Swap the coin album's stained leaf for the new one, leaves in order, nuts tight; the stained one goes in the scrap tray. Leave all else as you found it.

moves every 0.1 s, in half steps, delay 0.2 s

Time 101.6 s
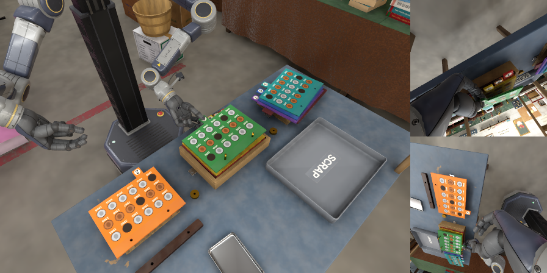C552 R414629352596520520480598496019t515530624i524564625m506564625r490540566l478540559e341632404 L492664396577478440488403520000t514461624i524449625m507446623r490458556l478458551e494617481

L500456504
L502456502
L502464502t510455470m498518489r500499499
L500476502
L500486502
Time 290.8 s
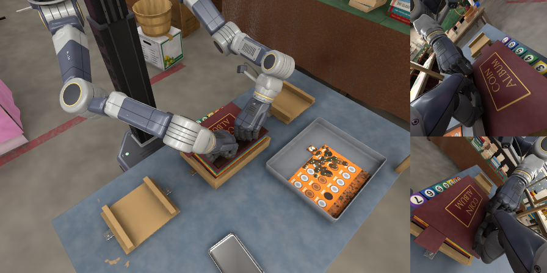C552 R507659356507600493573500568000t520541606i520550607m507546562r490544556l478542551e419615372 L529659375507600494569499572000t517458605i519449607m507455563r490457557l478458552e517628461

R435500481t501518487i504486488m500499500r500500499l501500500 L439500483t500502499i501501499r500499498l500499498
R413498436r500500501l501499501 L413498438t500503500i500499500m500500501r499500500l500501500
R436496425i504485488m500499502 L436498425m500501504r500501502l501501502
R508498468r500500501 L508498468t500501500m500502505r500502504l501502504
R573500527t501519487i504484488l500500501e571470517 L573498527t500497498i500503498m500502505r500502504l501501504
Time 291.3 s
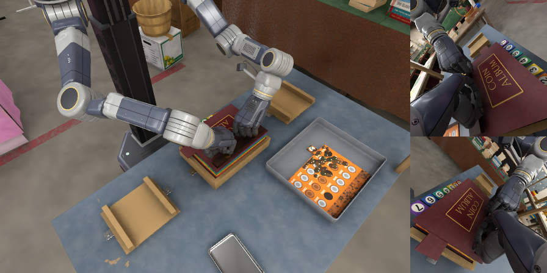C552 R502660355506600493574500567000t520541606i520550607m507545561r490544555l478542550e414618371 L524660374506600494569500572000t517461605i520448607m507454561r490456555l478458550e517632465

R593500572t500517489i503488490m500501499r500500499l501500500 L597500571t498497498i501505497m500500501r500500501l501500501
R582502584t499511493i502495494m500501498r500501498l500501499 L580504584t497502501i500501500m500499498r500499498l500499498
R508502540t499511493i502493494 L508506542t499495497i501507496m500500499r500499499l500500499
R439500489t500518488i504486489m500500501r500499500l500499500 L441500491t501488493i502513492
R433498477t500518488r500499501l501499501 L433498479t502484490i502515489m499500500
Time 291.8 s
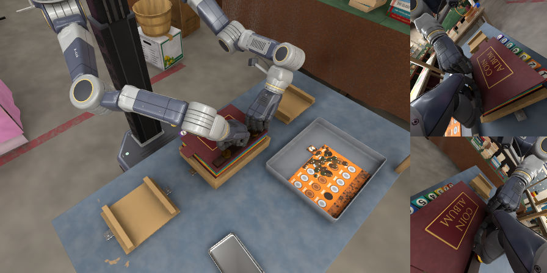C552 R515660365506600493573501568000t521540606i520550606m507546561r490544555l478543549e423615374 L536660384506600493568501573000t518459604i521448607m507455564r490458557l478458552e520630467

Rm500499502 Lm500499499r500500499l500500499
Lt504484490i504515489l500499499
Rt500518488i504484489 Lt504483490
Rt500516489i503486490m500500499r500501499 Lt504485491i504514490m500499498r500499498l500499499
Rt499511492i502491493m500501498r500501498l500501499 Lt503490494i503510493m500499497r500499498l500499498
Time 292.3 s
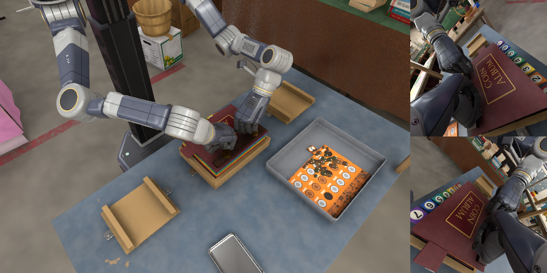C552 R505660361506600493574500568000t521541606i519550607m507545562r490543555l478542550e414618371 L527660380507600494569500573000t516459604i519450607m507455564r490458557l478458551e517634467

R483498479t498506495i501495496m500501497l500501498 L483496479t502495496i502505496r500499498
R461498440t497501498i500500499r499501498 L461498440t501500499i501501499m500499497r500499498l500499498
R483498443t497499499i500501500m500500501r500500501l500499501 L483498445t501502500i500499500m500500501r499500500l501500501
R544500492t499499499m500499504r500499503l501498503e557470509 L544498494m500502504r500501503l501502503
R582500548m500498506r500498504l501498504e569476519 L582498546m500502506r500502504l501502504
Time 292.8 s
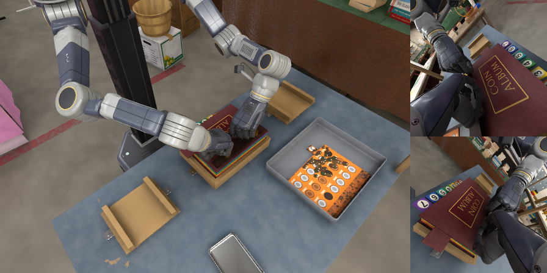C552 R501660353506600493574501567000t519540605i519552607m507546560r490544554l478543548e413617371 L523660373506600494569500572000t517460604i521449607m507454560r490456554l477457549e516631463

R590498582i500503501m500499505r500498504l501499504 L592502582m500501505r500501504l501502503e536510550
R543500564m500499504r500499503 L543504566t498498499i501504498m500501504r500501503l501501503
R467500512t497511495i501495497l501499502 L471504511t500490494i502512492
R420500458t500516491i502487492m500500501l501500501 L420502458t502483490i503516488m500500499r500500499l500499500
R418498424t502518489i503484489m500501498r500501498l500500499 L416498424i503515489m500499498r500499498l500499498
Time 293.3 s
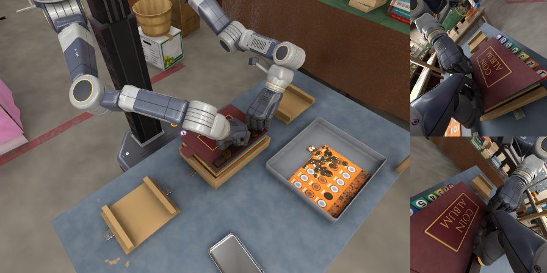C552 R513660365506600492573501568000t519539605i520552607m507544567r490542559l478541554e422615373 L535660384506600493568501573000t518460604i521449607m507456567r490458560l479460554e520631469

R469498441m500500497l500501498 L467496441i504516489m500500497r500499497
R546498496m500500497r500501497 L544498496t503484490m500499497l500499498
R587500552t503518488m500501498l500501498 L588500550r500499498
R590502584t502514491i503489492m500500497r500501498l500501498e553494522 L600504583t501488492i503513491m500500497r500499498l500499498
R541502564t501509494i502493495m500500497r500501498l500501498e504506506 L545504564t501493495i502508494m500499497r500499498l500499498
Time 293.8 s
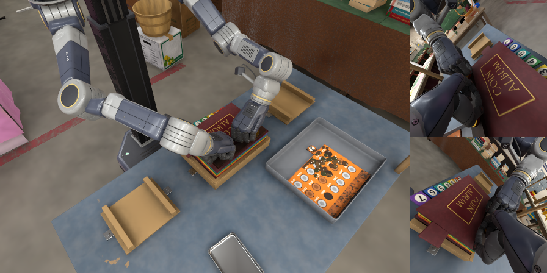C552 R505660354507600494573500568000t518540606i520550607m507544564r490543557l478541552e417615371 L526660373507600494569499572000t518458605i519449607m507455564r490457557l478458552e516628461

R466500510t501515490i503489491m500501498e453518486 L471502511t502487491i503513490m500499498
R420500456t502518488i504486489m500501500e435514479 L420500458t502484489i504516488m499499500
R418498424e457498484 L418496424l501501501
R469498443t502518488l500500501 L471496441m500500502r499500501
R546498498i504485489 L546498498t503484489
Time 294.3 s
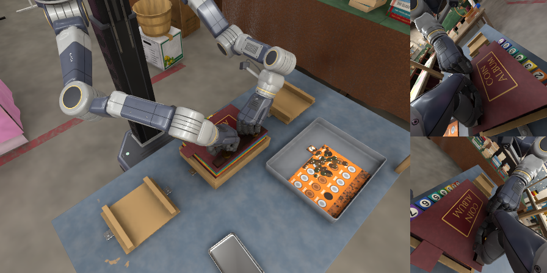C552 R504660358506600493574501568000t519540606i520550607m507545561r490544555l478542550e415617371 L526661377506600494569501573000t518458605i519449607m506454561r490456555l478457550e518633466

R587498552m500500501r499500500 L587500552t503483489i504517488
R592500582t501515490i503489491m500501499r499501499l500500499 L604502585t501489491i503514490m500500498r500499498l500499499
R545504564t500509494i502494495m500501497r500501498l500501498 L549506566t500493495i502509494m500499497l500499498e520520545
R466502510t500516490i503488490m500500499r500500499l500500499e451516484 L471504511t500499497i501504497r500499498e495520516
R420500456t501518487i504486488m500499501r500500501l501500501e433510477 L420500458t499503499i500500499l500500499
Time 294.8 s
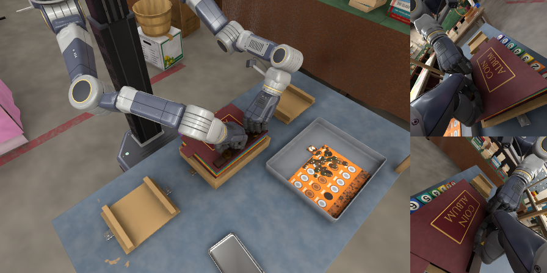C552 R514660364506600493573500568000t520540606i520549607m507546561r490544555l477542550e423615374 L535660383507600493569500573000t518458606i519449608m507454561r490456555l478458550e519630466

R418498424t501518487r500500501l501499501e457498484 L418496424m500501503r500501502l501501502
R469496441t501518487r500500501 L469496441i501499500m500502506r500502504l501502504
R546498498m500500501 L546498496i501500500m500502506r500502504l501502504
R587500554t501519487i504485488 L588500550t500493497i501506496m500501505r500501504l501501503
R598500587t500516491i502492492m499500500r500500499 L598502585t497494496i501510494m499500500r500499500l501500500
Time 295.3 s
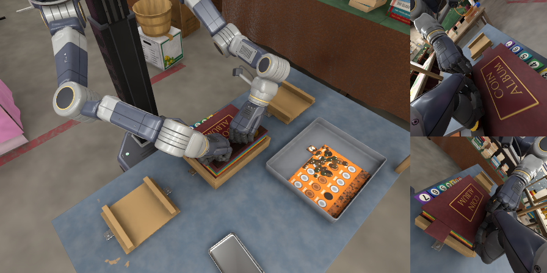C552 R501660352506600494574500568000t520540606i520549607m507545562r490544555l478542550e414616370 L523660371506600494569500572000t520460604i520448607m507455564r490458557l478459552e516629461

R551504564t499511494i501495495m500501498r500501498l500501499 L549506566m500499497r500499498l500499498
R471500511t501518488i504486488m500500499r500500499e453514486 L473504513t500492494i502510493m500500497
R420498458t500519487i503486488r499500500l501500500e433508477 L422498460t500496497i502505497m500500497r500499498l500499498
R414498424m500499501r500500501l501499501e455498482 L418496424t499501500i501500500m500499497r500499498l500499498
R467498441m500500501r500500501e504484496 L471496439t499503501i500499501m500499499l500500499
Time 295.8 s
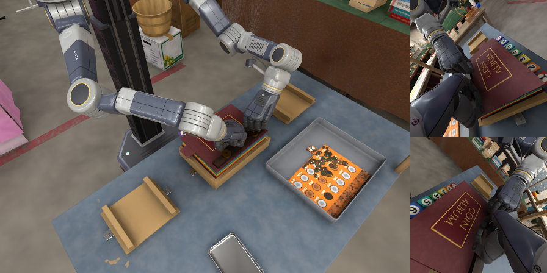C552 R509660362505600492574501568000t520540606i520550607m507546561r490544554l478543549e419617372 L531661382506600493569501573000t519459604i519449606m507456563r490457557l478459551e519633469

R546498496m500500501 L548498496i499498501m500500503r500501501l501501502
R587498552t501519487i503484488 L590500550m500501505r500502503l501501503
R594500586t501517489i503488490m500500499r500500499 L598502585t495502500i500502498m500501503r500501502
R545504566t500512492i502492493m500501498r499501498l500501499 L547506566t497497498i501507496m500500502r500500501
R471502513t501518488i503487489m500501499r500500499e453514486 L475506513t500488493i502517489
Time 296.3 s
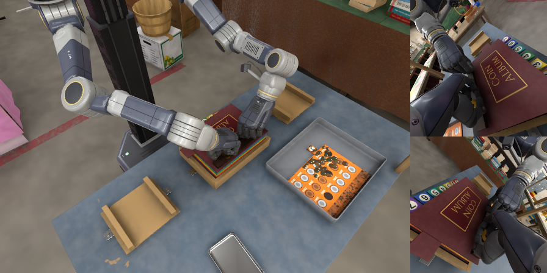C552 R509660359506600493573500568000t520540606i520549607m507545562r490544555l478542550e420614372 L531660378507600494569500572000t521459604i520444608m506456565r490458558l478459552e518628463

R422500458t501518487i504486488m500500501l500501500 L422500460t502484490i503516488m500500499l500500499
R418496424r500500501l500499501 L416496426i502515490m500500498r500499499
R467496441 L469496441t503484491r500499498l500499499
R544498496t501518487 L546498496m500499498l500499499
R587500552t501519487i503484488m500500501 L590500550t503483490i504515489e535486524
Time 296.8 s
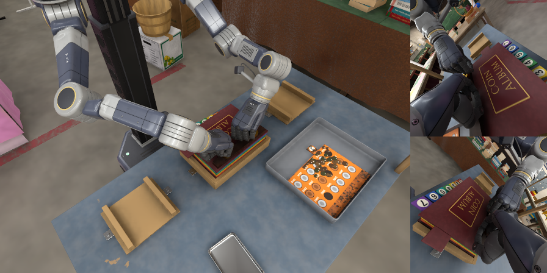C552 R501660353506600493574500567000t519541606i520550607m507545562r490544555l478542550e413617370 L523660372506600494569500572000t517459604i519449606m507456564r490457558l478459552e516631463

R598500589t500514492i502493493m500501499r500501499l500501499 L606502585t501489492i503513491m500499497r499499498l500499498
R551504570t499509495i501496496m500501497r500501498l500501498 L557508569t500494495i502509494r499499498
R469502511t498504497i500500498e449516484 L479504513t500493495i502511494m500499498r499499498l500499498
R431500477t498500499i500502500m500500499l501500500e435514479 L435498479t502486490i504515489m500500501r500500499l500501500
R449498484t498499499i500502500m500498504r500499502l501499502e465506490 L449496484t502484489i504516488r500500501
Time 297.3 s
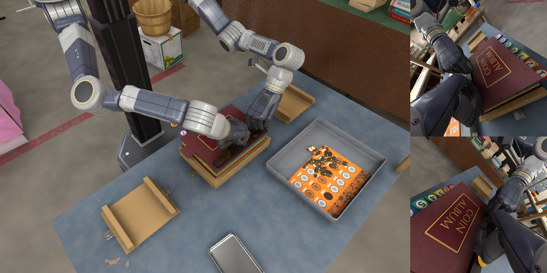C552 R514660365506600492573501568000t520540606i520549607m507546560r490544554l477543549e422616374 L535661384506600493568501573000t519458605i519449607m507454561r490456555l478457550e520631469

R482496499m500498506r500498504l501498504e496498498 Ll501501501
Rm500498506r500498505l501498504e506498502 Lr500500501
Rt501507496i502494496m500499504r500499504l501499503 Lt502483489
Rt502514491i503488491r500500501 Lt502485490i504515489m500500499r500500499
Rt502515490i502487490m500501498r500501498l500501499 Lt501490493i503510492m500499498r500499498l500499499
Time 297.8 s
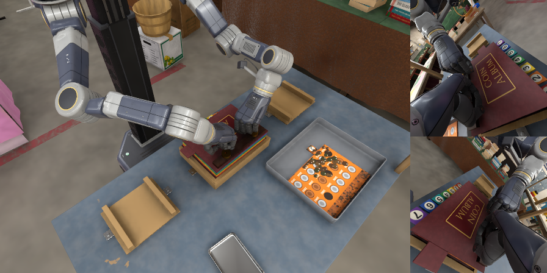C552 R505660362506600493574500568000t518539605i520552607m507544566r490542558l478540553e413618371 L527661380506600494569500573000t519458605i519449607m507454562r490456556l478458550e518634468

Rt501510494i500491494m500500497l500501498 Lt500495496i502506496m500499497l500499498
R494498500t501505497i501495497m500500497r500501497 L496496502t499500499i501501499r500499498
Rt501501500i501499500m500500497l500501498 L496498502t499502500i500499500m500501502r500501500l500500501
Rt501499500i500501500m500501498 Lm500502505r500501503l501501503
Rm500501501r500499501l501500501 Li499500499m500502506r500502504l501502504
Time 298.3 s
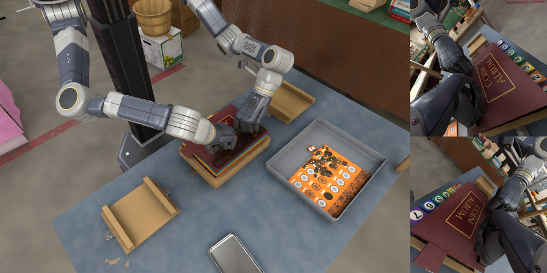C552 R505660361506600493574501568000t517540605i520551607m507544564r490543557l478541552e413618371 L527660380506600494569500573000t518460605i522449607m507454559r490456554l478457549e518634468

Rm500500504r500499503l501499502 Lt500497498i500504497m500501505r500502505l501502504
R494498494t501507496i501493496m500499505r500499503l501498503 L496498494t502490493i502510493r500501503
R476498461t502514491i503487491m500499502l500499502 L476498461t502484489i503515489m500500501r500500501l501500501
R467498433t503516489i504485489m500500499r499500499l500501500 L465498434t502487492i503511492m500500497r500499497l500499498
R510498463t502512492i502489492m500500497r499501497l500501498 L510498465t501492495i502508495r500499497
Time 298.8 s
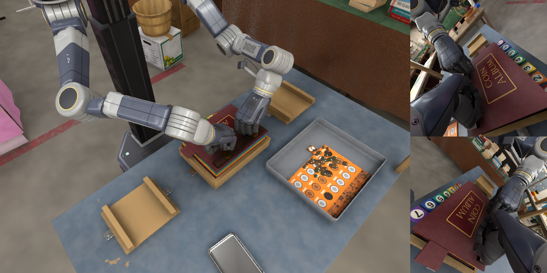C552 R504660360506600493574501568000t518540604i520551606m507544567r490542559l479540553e413618371 L526660379506600494569500573000t518460604i519449607m507456566r490458560l478460554e518633467

R565500519t502508495i502493495m500500497 L567498521t500497498i501503498l500499498
R589498568t501504498i501500499m500500497r500501498l500501498 L593500568t498502501i501500501m500500497r500499498l500499498
R588500592t500502500i500506501m500501497r500501498l500501498e541500518 L590504586t496504501i501501501m500499500r500500499l501500500
R520506549m500501500r501500500l501500500e484508497 L518510545m500500502r500501501l501501502
R439500483m500500503r500499502l501499502e433516479 L441502487t500494496i501508495m500500504r500501503l501501503
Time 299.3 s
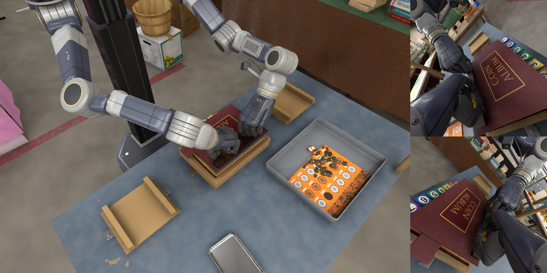C552 R510659360507600494573499568000t519539604i520550606m507544563r490543556l478542551e420615373 L532659379507600494569500573000t519459605i520447607m507456562r490457556l478458551e519629464

R407498432t500507497i501494497m500499505r500498504l501498503e437506479 L409496436t502486491i503514490
R428496419t502513492i503488492r500499502l500499502 L430496421t502483489i502516488m500500501r499500500l500499500
R504498464t503516489i503486489m500501500r500501500l500501500 L504496466i502515489m500500498r499499498l500499498
R573500527t502511493i502490493m500500497r500501497l500501498 L575500526
R592498574t501507496i502496496m500500497 L600500573t503484490m500499498r500499498
